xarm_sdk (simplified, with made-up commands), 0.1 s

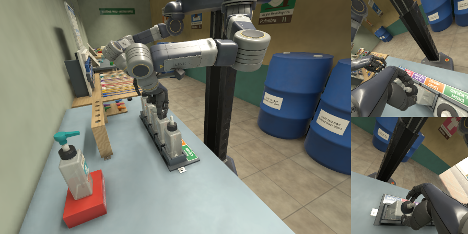R 400 -70 951, 0 1 -100, -82 57 1, 41, tips 15 19 124, 24 75 126, 6 74 125, -10 40 66, -22 39 59. L 468 188 951, 0 -1 -100, 75 66 -1, 27, tips 16 -25 125, 24 -67 126, 6 -68 125, -10 -43 56, -22 -42 51. Base. Camera 759 663 1222, -53 -71 -46, -79 62 -5
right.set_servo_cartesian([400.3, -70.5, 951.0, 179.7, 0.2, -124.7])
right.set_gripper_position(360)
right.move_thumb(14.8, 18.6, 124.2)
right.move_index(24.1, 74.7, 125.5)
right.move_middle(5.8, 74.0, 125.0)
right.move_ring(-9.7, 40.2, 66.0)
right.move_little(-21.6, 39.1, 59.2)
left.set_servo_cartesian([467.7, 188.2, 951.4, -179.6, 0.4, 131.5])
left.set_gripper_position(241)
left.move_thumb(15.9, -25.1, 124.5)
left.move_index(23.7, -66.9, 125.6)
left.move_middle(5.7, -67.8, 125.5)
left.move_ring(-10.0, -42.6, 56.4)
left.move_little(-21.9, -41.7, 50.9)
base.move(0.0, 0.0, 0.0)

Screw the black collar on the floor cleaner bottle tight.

right.set_servo_cartesian([400.1, -70.0, 951.5, 179.9, 0.0, -104.3])
right.set_gripper_position(359)
right.move_thumb(14.9, 19.6, 124.2)
right.move_index(24.1, 73.8, 125.5)
right.move_middle(5.8, 74.1, 125.0)
right.move_ring(-9.8, 40.0, 66.0)
right.move_little(-21.3, 38.8, 59.0)
left.set_servo_cartesian([466.8, 189.3, 950.6, -180.1, -0.2, 122.9])
left.set_gripper_position(116)
left.move_thumb(15.4, -26.1, 124.0)
left.move_index(24.2, -66.4, 125.1)
left.move_middle(5.7, -67.8, 125.0)
left.move_ring(-10.0, -42.7, 56.1)
left.move_little(-21.9, -41.7, 52.0)
